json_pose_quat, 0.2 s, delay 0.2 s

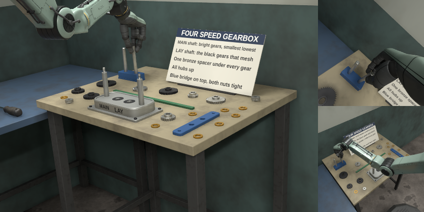R 802 242 136, 5 1 -100, 98 19 5, 5, tips 20 41 149, 31 66 150, 8 64 150, -13 51 67. Base. Camera -426 -1104 494, 67 67 -32, 69 -72 -6
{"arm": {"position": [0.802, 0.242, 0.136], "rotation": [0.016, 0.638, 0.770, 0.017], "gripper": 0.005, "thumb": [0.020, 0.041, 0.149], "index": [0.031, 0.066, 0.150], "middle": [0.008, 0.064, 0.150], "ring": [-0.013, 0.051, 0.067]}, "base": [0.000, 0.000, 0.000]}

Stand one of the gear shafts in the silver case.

{"arm": {"position": [0.758, 0.228, 0.163], "gripper": 0.000, "thumb": [0.021, 0.050, 0.146], "index": [0.030, 0.062, 0.148], "middle": [0.007, 0.060, 0.147], "ring": [-0.013, 0.051, 0.068]}}
